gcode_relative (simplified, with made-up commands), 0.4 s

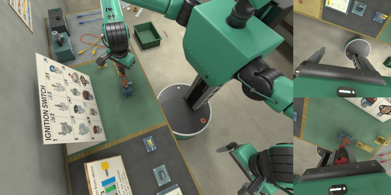R 512 -120 209, 0 0 -100, 47 -88 0, 32. L 372 423 254, 0 0 -100, 0 -100 0, 110. Base. Camera 631 279 765, -24 -37 -90, -87 49 3

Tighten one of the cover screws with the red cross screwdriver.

T1 G91 G1 X-0.4 Y-0.4 Z0.0 A0.5 B-0.1 C-39.7 S7.5
